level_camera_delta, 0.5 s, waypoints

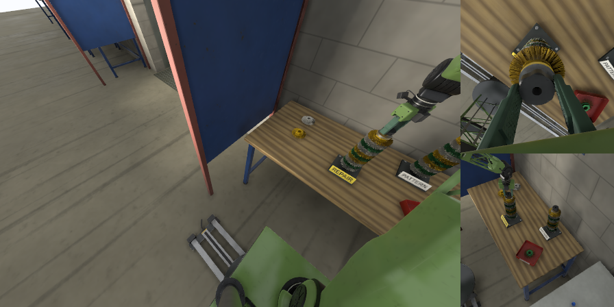R 692 486 477, 0 100 0, 97 0 24, 46. Base. Camera 801, 0 81 59, 100 0 0

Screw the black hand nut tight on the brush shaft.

R501498500499581500488 B500500500
